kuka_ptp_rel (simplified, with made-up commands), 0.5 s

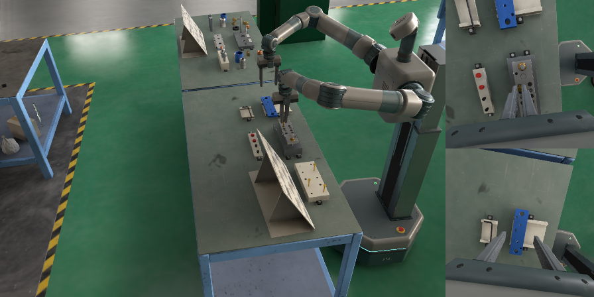R joints 117 49 -119 93 -73 81 -55, 635 -361 163, 0 0 -100, -100 -6 0, 76. L joints 106 9 -107 88 -73 77 -14, 610 -33 127, 0 0 -100, -100 -4 0, 11. Torso joints 681. Base. Camera 1010 1671 1360, -3 -78 -63, -100 8 -5

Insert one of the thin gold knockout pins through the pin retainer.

L: PTP_REL {A1 -1.33, A2 -0.11, A3 -0.65, A4 0.10, A5 -1.29, A6 -1.03, A7 0.37}
L: GRIP(0.4)
